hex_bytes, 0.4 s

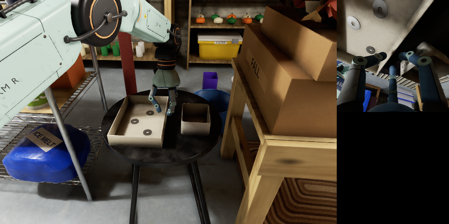R -13 438 635, -2 98 -21, 100 0 -9, 33, tips 0 -25 147, 21 12 146, -21 12 146. Camera 1051, -1 58 82, 100 1 0

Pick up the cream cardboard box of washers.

8517F0995800800800C46800800800800800800800800800
